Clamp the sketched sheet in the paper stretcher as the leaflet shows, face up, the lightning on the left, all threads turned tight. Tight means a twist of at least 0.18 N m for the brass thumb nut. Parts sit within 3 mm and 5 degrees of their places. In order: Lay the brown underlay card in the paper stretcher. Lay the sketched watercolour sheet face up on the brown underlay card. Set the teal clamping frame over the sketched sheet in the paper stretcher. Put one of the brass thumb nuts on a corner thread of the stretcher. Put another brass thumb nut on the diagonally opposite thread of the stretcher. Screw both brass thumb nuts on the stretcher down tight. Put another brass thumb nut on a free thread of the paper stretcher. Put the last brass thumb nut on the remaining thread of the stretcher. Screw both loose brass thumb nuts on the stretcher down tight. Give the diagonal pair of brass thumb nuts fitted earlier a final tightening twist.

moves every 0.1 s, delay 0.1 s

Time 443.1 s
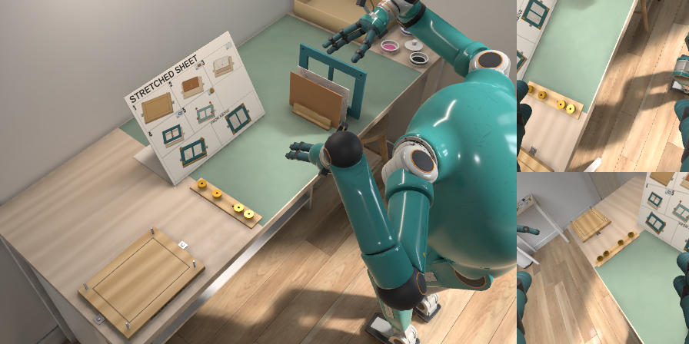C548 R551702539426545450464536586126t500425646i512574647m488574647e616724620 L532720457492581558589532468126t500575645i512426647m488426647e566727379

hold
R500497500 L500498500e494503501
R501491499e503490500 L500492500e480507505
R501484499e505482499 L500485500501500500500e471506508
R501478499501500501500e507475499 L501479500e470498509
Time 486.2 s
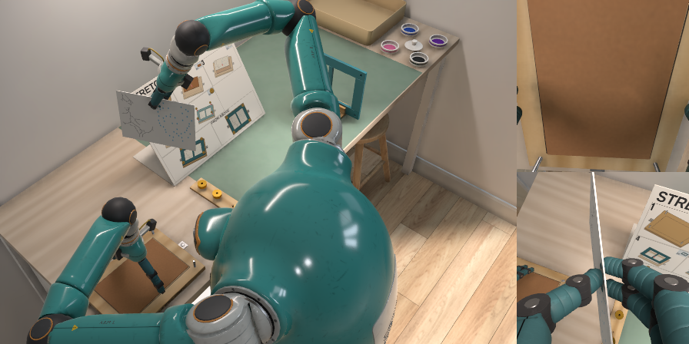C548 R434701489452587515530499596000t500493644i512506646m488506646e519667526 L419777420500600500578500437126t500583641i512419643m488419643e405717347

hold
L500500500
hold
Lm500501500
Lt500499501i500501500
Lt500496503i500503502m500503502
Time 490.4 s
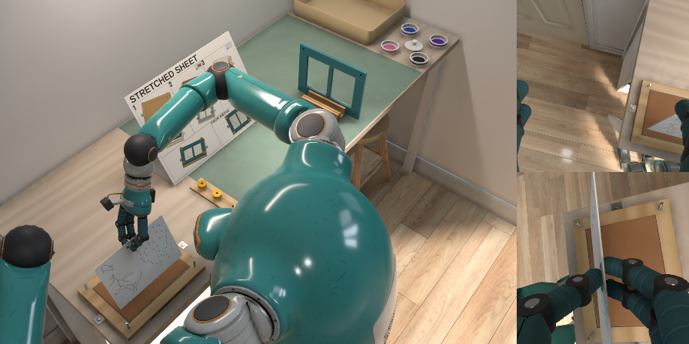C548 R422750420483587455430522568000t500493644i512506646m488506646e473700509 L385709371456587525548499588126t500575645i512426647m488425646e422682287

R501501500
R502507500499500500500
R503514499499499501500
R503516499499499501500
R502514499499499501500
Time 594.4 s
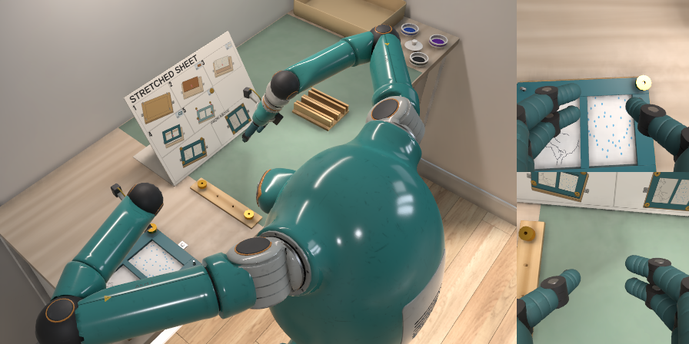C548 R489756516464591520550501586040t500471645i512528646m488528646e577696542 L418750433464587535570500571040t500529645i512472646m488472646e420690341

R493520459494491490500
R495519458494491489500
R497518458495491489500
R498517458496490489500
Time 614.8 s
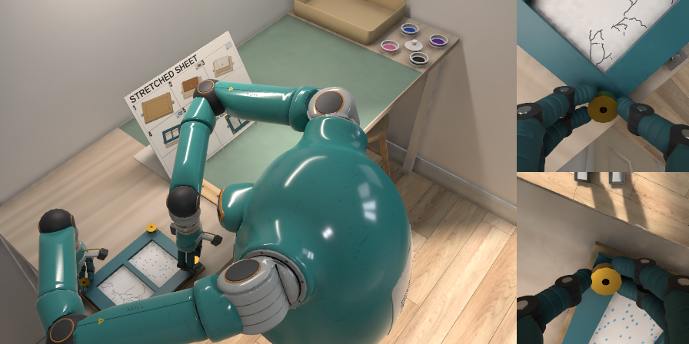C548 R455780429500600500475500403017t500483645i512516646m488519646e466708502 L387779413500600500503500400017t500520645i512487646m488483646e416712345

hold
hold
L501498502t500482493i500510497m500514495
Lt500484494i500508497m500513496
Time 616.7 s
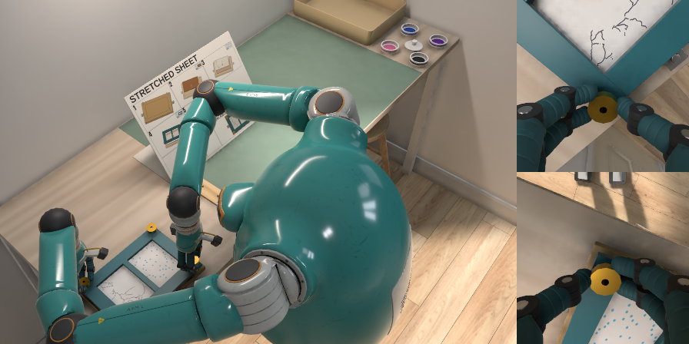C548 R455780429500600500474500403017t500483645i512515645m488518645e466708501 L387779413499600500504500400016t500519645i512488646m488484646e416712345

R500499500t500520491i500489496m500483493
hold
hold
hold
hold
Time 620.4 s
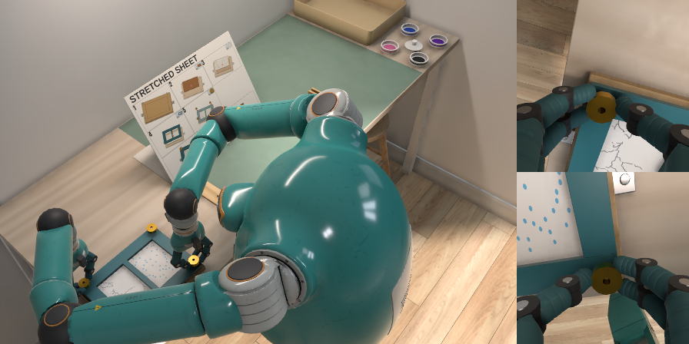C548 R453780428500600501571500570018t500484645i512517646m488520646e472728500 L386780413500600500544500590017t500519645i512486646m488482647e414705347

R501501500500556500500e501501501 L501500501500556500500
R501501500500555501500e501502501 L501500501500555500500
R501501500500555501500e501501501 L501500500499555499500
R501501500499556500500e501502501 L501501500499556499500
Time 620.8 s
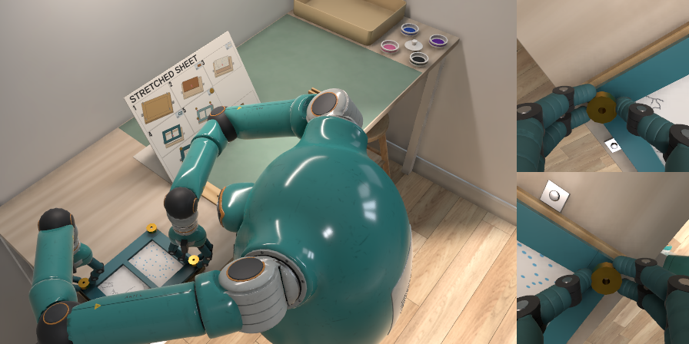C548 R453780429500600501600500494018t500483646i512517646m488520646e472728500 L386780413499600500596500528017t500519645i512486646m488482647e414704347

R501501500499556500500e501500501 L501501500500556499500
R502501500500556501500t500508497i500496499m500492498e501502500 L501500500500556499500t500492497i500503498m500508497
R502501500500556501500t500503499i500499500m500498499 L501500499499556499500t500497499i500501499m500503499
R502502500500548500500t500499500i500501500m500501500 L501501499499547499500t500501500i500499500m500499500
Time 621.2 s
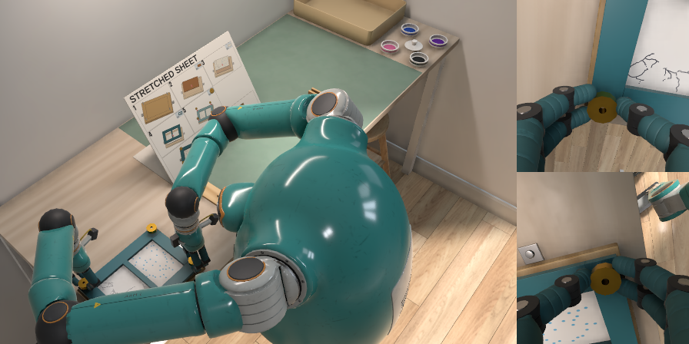C548 R454780429500600500563500422018t500483646i512516646m488519646e473729501 L387780413500600500585500448018t500519645i512486646m488483647e414703347

R501501500500510500500t500498500i500503500m500502500 L500500500500509500500t500502500i500498500m500497500
R500501499500469500500t500497500i500504500m500503500 L500500500500469500500t500503500i500496500m500496500
R500500499500449499500t500497500i500505500m500504500 L500500499500449500500t500503500i500496500m500496500
R499500500500444499500i500503500m500502500 L500501499501444501500
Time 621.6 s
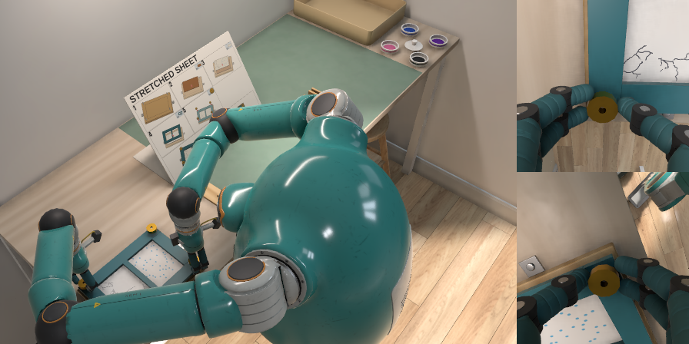C548 R454781429500600500557500418025t500479646i512519646m488522646e474730501 L387780413500600500582500442024t500522645i512483646m488479647e414703347

R499500500500444500500t500499499m500498500 L499500499501443501500t500501500i500495501m500498500
R500500500500445500500t500498499i500501500m500498500 L500500500501444500500
R500499500500445499500t500498500 L500500500500445500500
R500499500500444499500 L500501500500444501500i500498500
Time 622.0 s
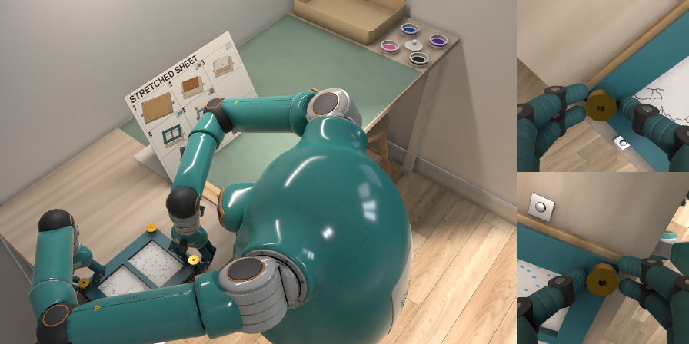C548 R454781429500600500599500487028t500477645i512522646m488522646e470723502 L387780413500600500598500522029t500524645i512479647m488477647e414704346

R500500499500444500500 L500500500501443501500
R500500499500444500500m500501501 L500500500501444501500
R500499499500444500500 L499500500500444501500
R500500500500444499500i500501501 L500500500500444500500
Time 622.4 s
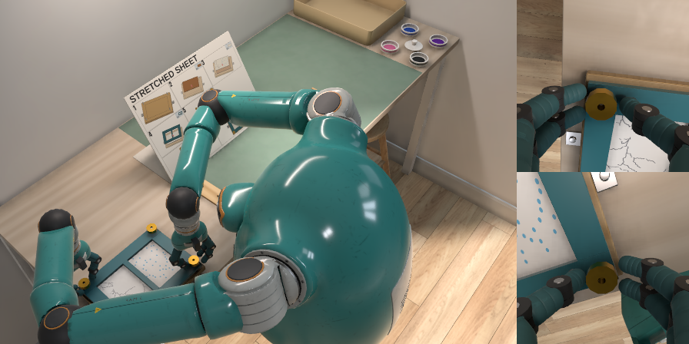C548 R454781429500600500576500565029t500476646i512522646m488522646e468716502 L387780413500600500549500587029t500524645i512477647m488477647e414706346

R500500500500444499500 L500500500501444500500
R499500500500444500500i500501500 L500500500501444501500
R500500500500444500500 L500500500501444501500e500500500
R500499499500444500500 L500500500501443501500
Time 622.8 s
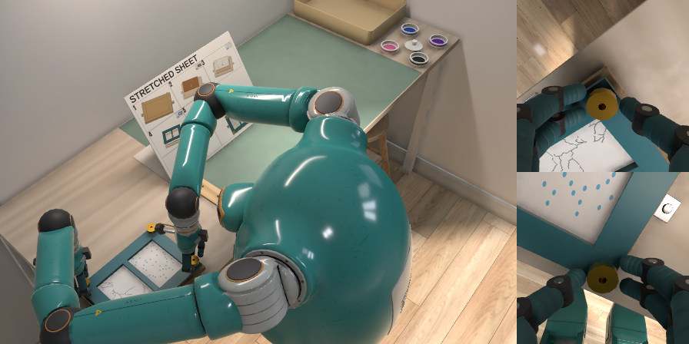C548 R454781429500600500514500599030t500476646i512523647m488523647e466710501 L386780413500600500479500598030t500524645i512477647m488477647e415707346

R500499499500444499500 L499500500500443500500
R500500500501443499500 L500500500500444500500
R500500500500444500500 L500500500501444501500
R499499499500444500500 L500500500501444501500
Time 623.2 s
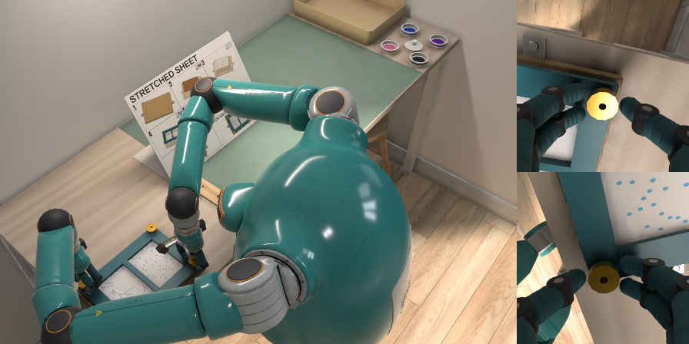C548 R454781428500600501436500577030t500476646i512523646m488523647e465704500 L386780413500600500413500550030t500524645i512477647m488477647e415708346

R500500500500444500500e496486496 L500500500501444500500
R500500500500444499500 L500500500500444500500
R500500500500443499500 L500500500500443500500
R499499499500445500500t500505500i500496500m500496500 L500499500501444501500t500496500i500505500m500505500
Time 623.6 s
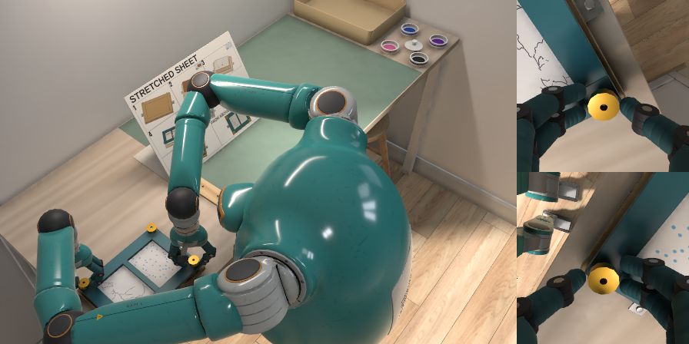C548 R454780428500600500400500494030t500476646i512523646m488523647e463699499 L386780413500600500409500459030t500524645i512477647m488477647e415710346

R500500499501444500500t500506500m500495500 L500500500501444501500
R500500499501443500500i500496500m500495500 L500500500500444501500t500496500i500505500m500505500e501502501
R499500500500444500500t500500499i500496500m500495500 L500501500500444500500t500501500i500505500m500505500
R498500500500448500500t500500499i500496500m500495500 L500500500501448500500t500501500i500505500m500505500
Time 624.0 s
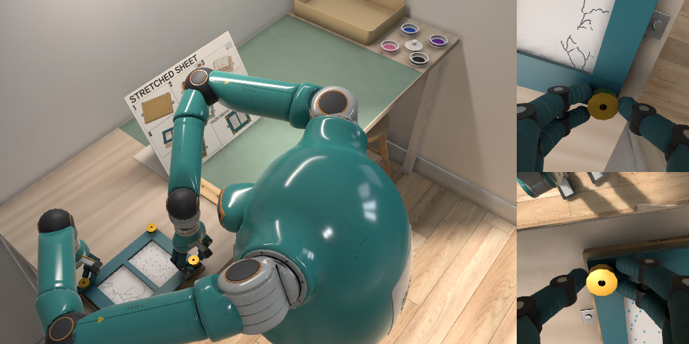C548 R454780428500600501438500422024t500478646i512519646m488518647e462695497 L386779413499600500469500405023t500522646i512482647m488482647e415712345

R498500500500468500500i500496500m500495500 L500501500501468500500i500505500m500505500
R499500500500488500500i500496501m500495500 L499500500500488500500i500506500m500500499
Ri500496501m500494500 Lt500498499i500502499m500502499
R500500500i500495500m500499500 Lt500494498i500504498m500505498
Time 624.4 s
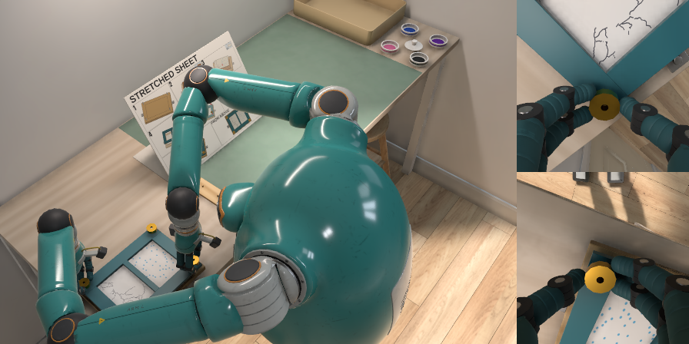C548 R454780428500600500473500404021t500477646i512515647m488514647e462693497 L386779413500600500508500400021t500523646i512486647m488484647e416713346

R500500500500504500500t500503499i500498499m500497499 L500500499500504500500t500491497i500505497m500507498
R500500500500523500500t500507498i500496498m500495498 L500500499500523500500t500492498
R500500500500544500500t500511497i500493497m500491497 L500500499500544500500i500506498
R500500500500554500500t500509497i500495498m500493497 L501500499499554500500t500494498
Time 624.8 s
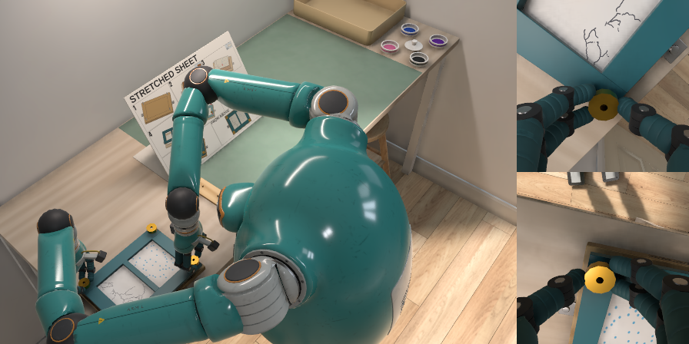C548 R454780428500600500452500412020t500477646i512514647m488513647e462694497 L386780413500600500485500401018t500521645i512486646m488485646e416713345

R500500500499556500500i500494498m500492497 L501500498499556500500
R501500499499555500500t500509497i500493497m500491496 L500500498499555499500t500493498i500508497m500507498
R501500499500555500500t500510497i500492497 L500500498499556499500t500492497m500508497
R501500499500556500500t500509497i500493497 L500500498499556499500t500491497i500509497m500509497
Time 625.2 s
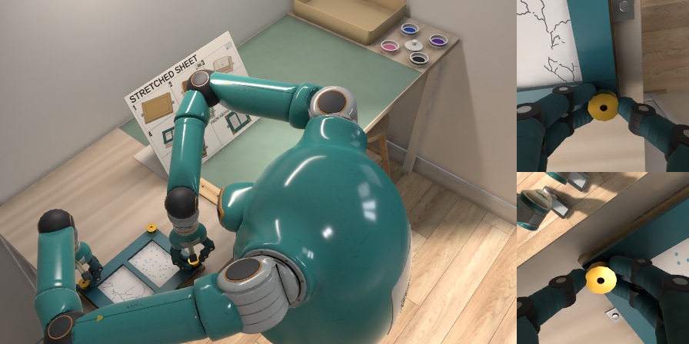C548 R454780428500600500403500476018t500478645i512514647m488513647e463698499 L386780413500600500417500444018t500521645i512486647m488485646e415711345

R501500499500556500500t500510497 L499500497499556500500
R502500499499555501500t500511496i500492497m500489496 L499500497499556500500
R502500498500555501500 L499500497499556499500
R501500498500555500500t500510497i500491497 L498500497499555499500
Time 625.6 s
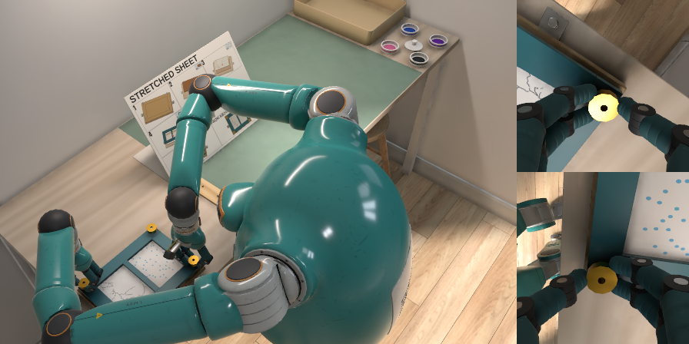C548 R454780429499600500417499556018t500479645i512514647m488514647e464702500 L386780412500600500403500524017t500521645i512487646m488485646e415709345

R501500498499555500500 L498500497500555500500
R501500498499556501500 L497500497500556500500
R501500497499556500500 L497500498499556500500
R501501497499555500500 L497500498499556500500
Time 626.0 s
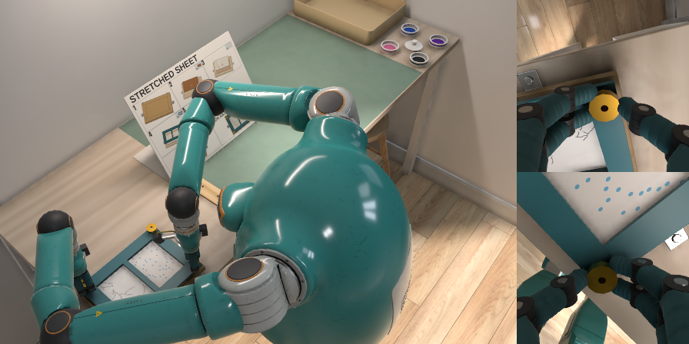C548 R454780429500600501484499599018t500479645i512514647m488514647e465707501 L386780412500600500452500588017t500521645i512487646m488486646e415707345

R501501497500556500500 L497500498499556500500
R501500497500556501500 L497500499499556500500
R500501497499556501500 L497500499499556500500
R500501497499555501500 L497500500499556499500t500489497i500506498m500506498
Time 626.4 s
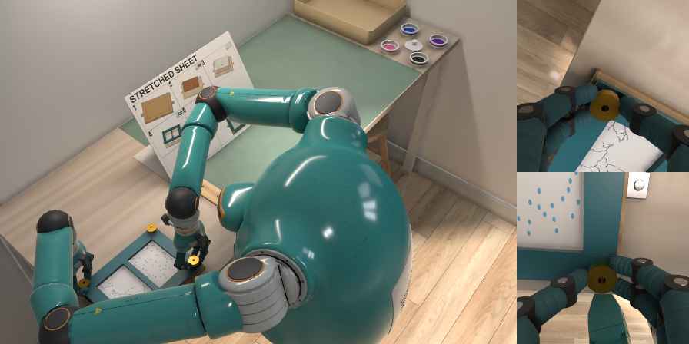C548 R454780429500600501563499578018t500479645i512514647m488514647e467712501 L386780412500600500533500594017t500521645i512488646m488486646e414706345

R500501498499555500500 L497500500499556499500
R500501498500556500500 L498500500500556500500
R500501498500556500500 L498500500500555500500
R499501498500556501500 L498500500499556500500
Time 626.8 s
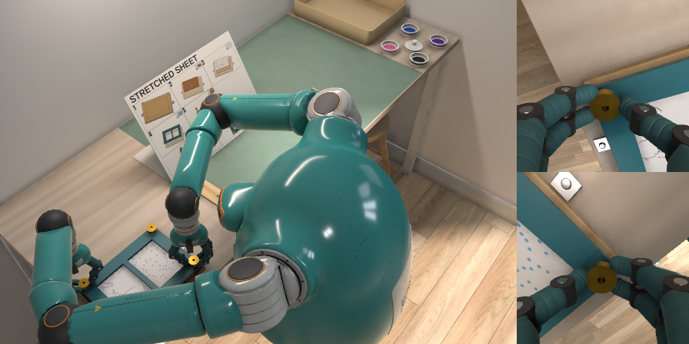C548 R454780429500600501598499517018t500479645i512514647m488513647e469719501 L386780412500600500587500549017t500522645i512487646m488486646e414705346

R499501498500555501500 L499500500499556500500
R499501499500556501500 L499500500500556500500
R500501499500556501500t500508497i500493497m500492497 L499500500500557499500t500492497i500505498m500505498
R500501499500556501500t500503499i500498499m500497499 L500500500499557499500t500497499i500502499m500502499
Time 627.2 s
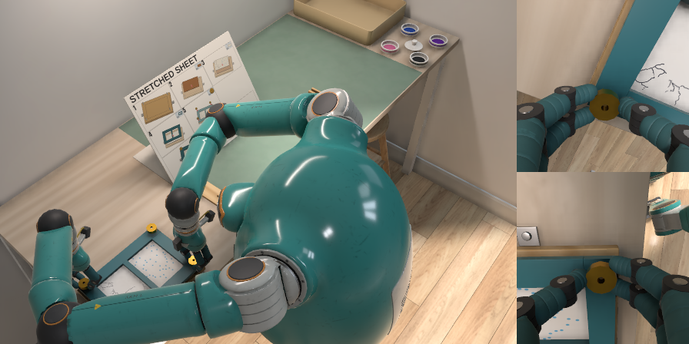C548 R454780428500600500579500439018t500479646i512514647m488513647e471726501 L386780413500600500595500469017t500521645i512487647m488486646e414704346

R500501500500547500500t500499500i500501500m500501500 L500501500499548500500t500501500i500499500m500499500
R499501500500509500500t500499500i500503500m500503500 L500501499500509500500t500502500i500498500m500498500
R499501500500468500500t500497500i500504500m500503500 L499500499500468501500t500504500i500497500m500497500
R500501500500448500500t500496500i500505500m500504500 L499500499500448501500t500505500i500496500m500496500
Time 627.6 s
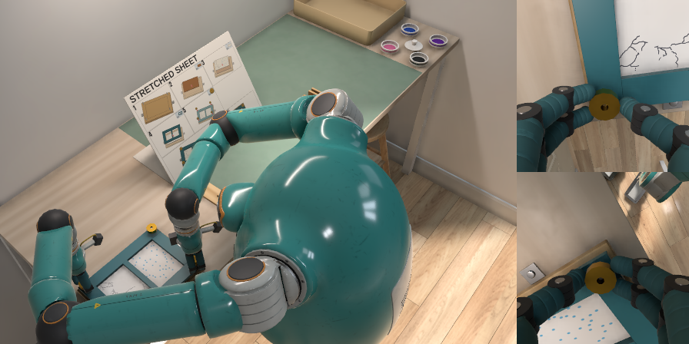C548 R454781428500600500543500410022t500477646i512515647m488515647e474732499 L386780413500600500569500428021t500523645i512485647m488484647e414703347

R500500500500444499500i500508500m500509500 L500500500501444501500t500503500
R500499500500444500500t500500499i500506500 L501501500501444500500t500499500i500495500m500495500
R500499500500444500500t500502500m500505500 L500500500501444500500i500495500m500496500
R500500500500444499500i500501500m500501500 L500500501501443501500e500499500
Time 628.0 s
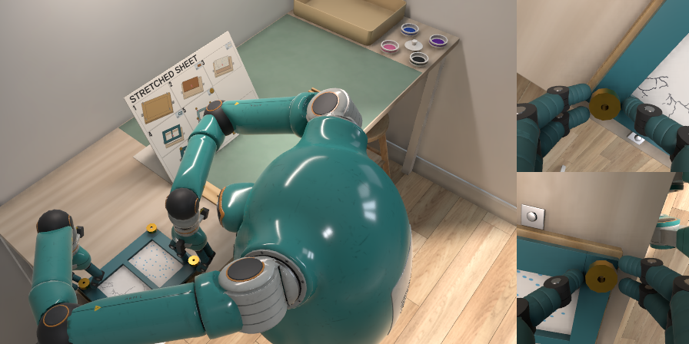C548 R454781428500600500592500460031t500473646i512522647m488522647e471724501 L386780412500600500600500491028t500526645i512481647m488481647e414705346

R499500500500444499500 L500500500500444501500m500498500
R499500500500444500500 L500500500501444500500
R500500500500444500500 L500500500501444501500
R500500500500444500500 L500500500500443501500
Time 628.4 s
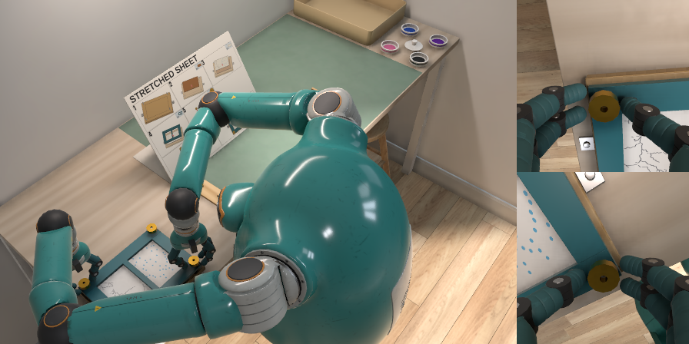C548 R454781428500600500586500551031t500476646i512523647m488523647e468717501 L386780413500600500565500576030t500524645i512477647m488477647e414705346

R500500500500444499500 L500500500501444500500
R500500500500444499500e494482498 L500500500501444500500
R500499499500444500500 L500500499500444501500
R500499499500443500500 L500500500500444501500
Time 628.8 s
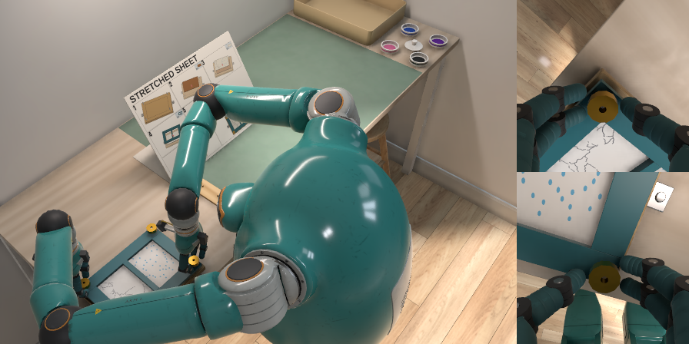C548 R454781428500600500520500598030t500476646i512523647m488523647e466710501 L386780413500600500488500599030t500524645i512477647m488477647e414707346

R500500500500444499500 L500500500501444501500
R500500500500445499500 L500500500501444501500
R500500500500444500500 L500500499500444500500
R500500500500444500500 L500500500500444500500
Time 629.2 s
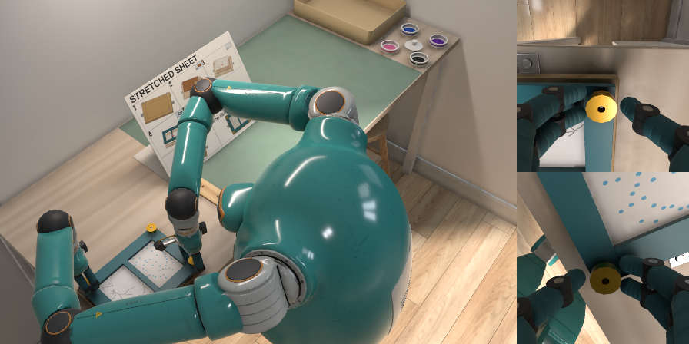C548 R454781428500600500441500581030t500476646i512523647m488523647e464704500 L386780412500600500418500558030t500524645i512477647m488477647e415708345

R500500500500444500500 L500500500501444501500e500501500
R500499500500444500500 L501500500501444501500
R500500500501444499500 L500500500501444500500
R499500500501444499500 L500501500501443500500
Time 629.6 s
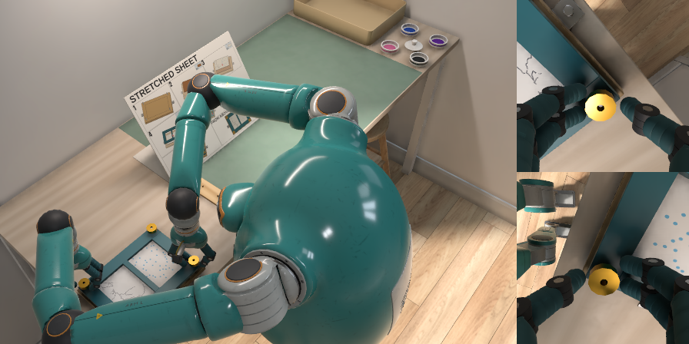C548 R454781428500600500401500511030t500476646i512523647m488523647e463700499 L386780412500600500402500478030t500524645i512477647m488477647e415709345

R500500500500444499500t500505500i500496500m500495500 L500500500500443501500t500496500i500505500m500504500
R500500500500444500500i500495500m500494500 L501500500500444501500t500495500m500505500
R500500500500444500500t500506500i500495500m500494500 L500500500501445500500t500495500i500506500m500505500
R499500500500444500500t500500499i500495500m500494500 L500500500501445500500t500495500i500501500m500505500
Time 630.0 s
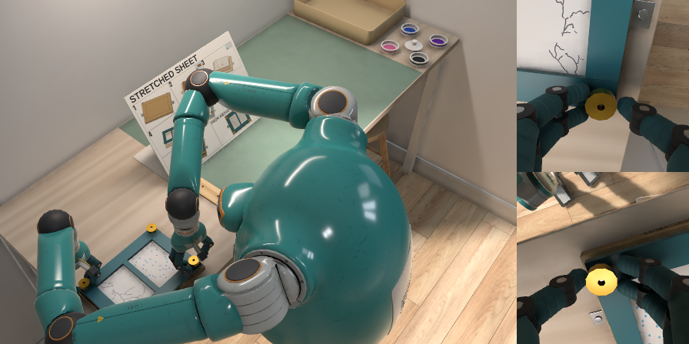C548 R454781428500600500425500434024t500478646i512520647m488519647e462696498 L386780412500600500451500413023t500521645i512481647m488481647e415711345

R498499500500447500500i500495500m500494500 L500500500500447500500t500500499m500505500
R498500500500467500500t500500499i500495500m500494499 L499500500500467501500t500497499i500503499m500503499
R499500500i500495500m500498500 Lt500493498i500507498m500504498
Rt500501500i500498500 L500500499500498500500t500489496i500511496m500505497
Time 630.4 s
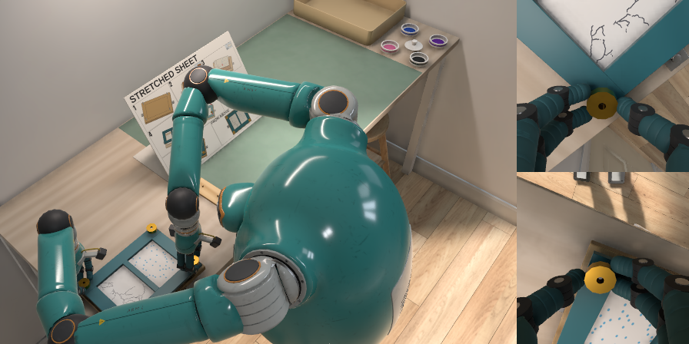C548 R454781428500600500475500403022t500476646i512515647m488514647e462693497 L386780412500600500508500400021t500520645i512481647m488484647e416714345

Rt500505499i500497499m500496499 Lm500505498
Rt500509497i500495497m500492497 Lt500490496i500511496m500506498
R500500500500504500500t500511497i500493497m500491497 L500500500500504500500
R500500500500523500500m500492497e500500499 L500500500500523500500
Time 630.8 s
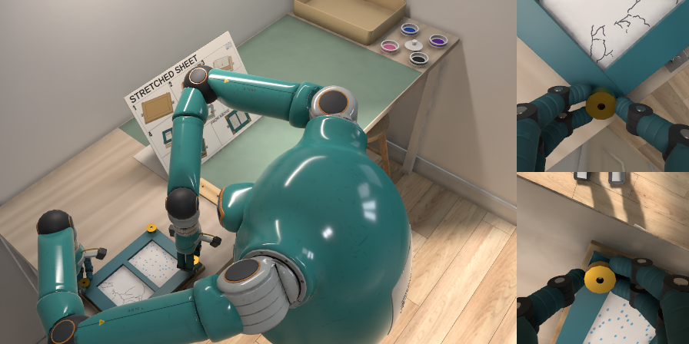C548 R454781428500600500477500403020t500476646i512514647m488513647e462693497 L386780412500600500509500400018t500518645i512482647m488484646e416714345

R500500500500543500500t500511497i500493498m500491497 L500500500500544500500
R500500499500553500500 L500500500499554499500
R501500499500556500500 L500500500499556499500
R501500499499556500500t500511496i500492497m500490496 L500500499499556499500
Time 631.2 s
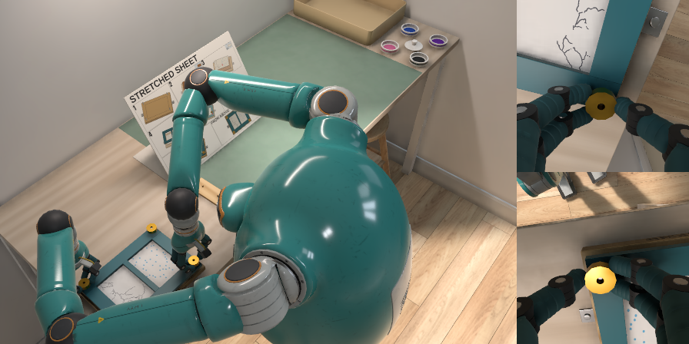C548 R454781428500600501423501436019t500477646i512514647m488513647e462695497 L386780412500600500448500415017t500518645i512482647m488485646e416712345

R501500499499556501500t500511496 L500500499500556500500
R501500499500557501500 L500500499500556500500
R501500499500556500500 L500500498499556500500
R501500499499556500500 L500500498499556500500
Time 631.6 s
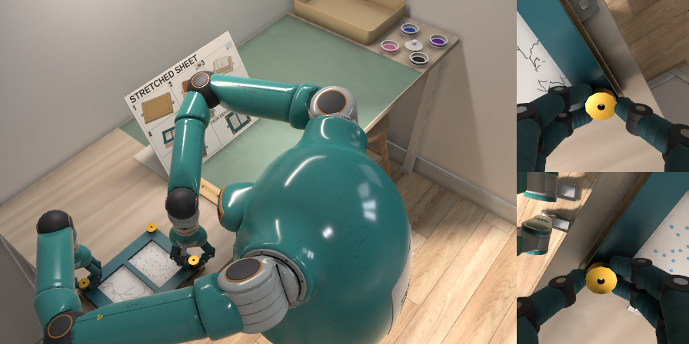C548 R454781428500600501401500514019t500478645i512514647m488514647e463699499 L386780413500600501402500481017t500518645i512482647m488484646e415710345

R501500498499556500500 L500500498499556499500
R502500498500555500500 L500500498499556499500
R501500498500556500500 L499500498499557500500
R501500497499555501500 L499500497499555500500
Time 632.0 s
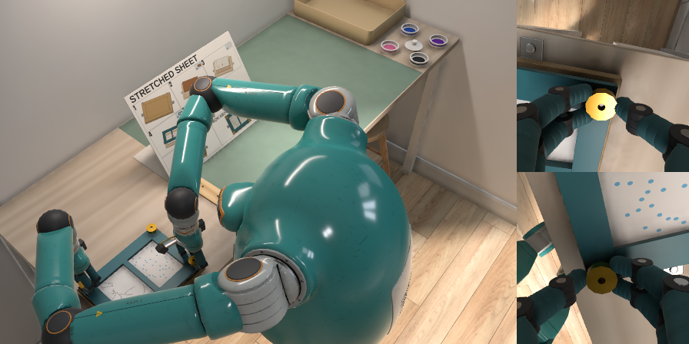C548 R454781429500600501444499583019t500478645i512514647m488514647e464703500 L386780413500600500421500561017t500518645i512483646m488484646e415709346

R501500497499556501500 L499500497499555500500
R501500497499556500500 L498500497499556500500
R501501497500556500500 L498500497499556500500
R500501497500556501500 L498500497499555500500
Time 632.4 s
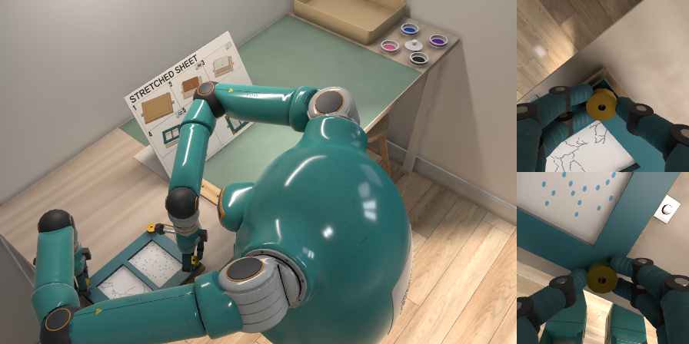C548 R454781429500600500523499597019t500479645i512515647m488514647e466709501 L386780413500600500491500600017t500519645i512483646m488485646e414707346

R500500497499556501500 L498500498499556499500
R500500498499555501500 L497500498499556499500
R500501498499556500500 L497500498500556500500
R500501498500556500500 L498500498500556500500
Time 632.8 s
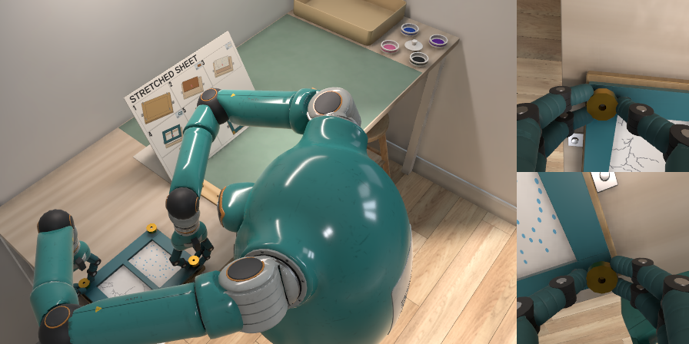C548 R454781429500600500588500548019t500479645i512515647m488514647e467715502 L386780413500600500568500574017t500519645i512484646m488485646e414706346

R500501498500556501500 L498500499499556500500
R499501498500556501500 L498500499499556500500
R499501499500556501500 L498500499500556500500
R499501499500556501500 L498500499500556499500
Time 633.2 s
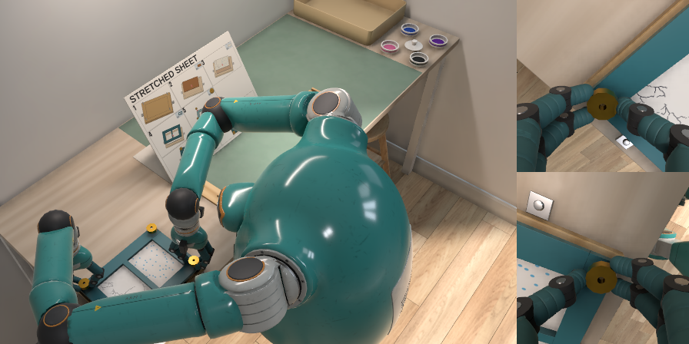C548 R454781428500600500594500467019t500478645i512514647m488514647e470721501 L386780412500600500600500499017t500519645i512484646m488486646e414705346

R500501499500556501500t500508498i500493498m500492498 L498500499499556500500t500492497i500507498m500503499
R500501500500556500500t500503499i500498499m500497499 L498500499499556500500t500497499i500502499m500501499
R500501500500548500500t500499500i500501500m500501500 L498500499499548500500t500501500i500499500m500499500
R500501500500510500500t500498500i500503500m500502500 L499500499500510500500t500502500i500498500m500498500
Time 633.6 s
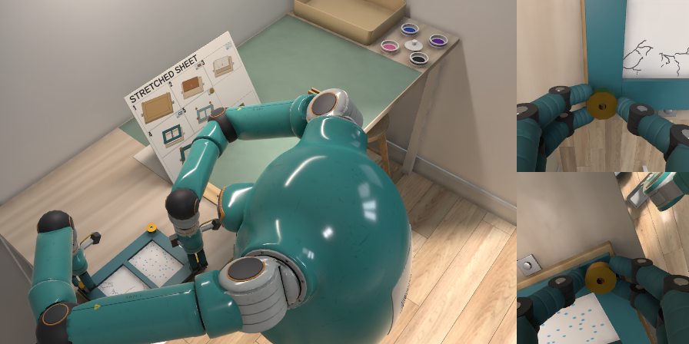C548 R454781428500600500549500413019t500477645i512514646m488514647e473729500 L386780412500600500574500433018t500519645i512483646m488485646e414704346

R500501500500469500500t500497500i500504500m500503500 L499500500500469500500t500504500i500498500m500496500
R500500500500448500500t500497500i500504500m500504500 L499500500500448501500i500498500
R499500500500444500500t500498500 L500501500501444501500
R500500500500444500500t500501500i500505500m500507500 L501500500501444501500t500501500
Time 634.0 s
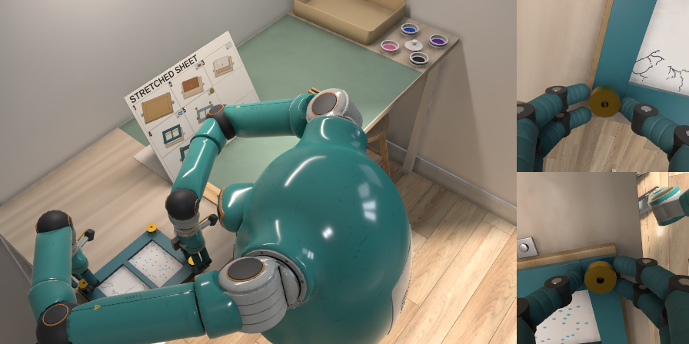C548 R454781428500600500576500435027t500474646i512518647m488517647e472727500 L386780412500600500593500463026t500524645i512480647m488482646e414704346

R500500500500445500500t500503500 L501500500501444500500e500499501
R500499500500444499500 L500500501501444500500i500499500m500499500
R499499500500443499500 L499500501501444501500t500499500i500498500m500497501
R500500500500445499500 L500501500500445501500t500499500
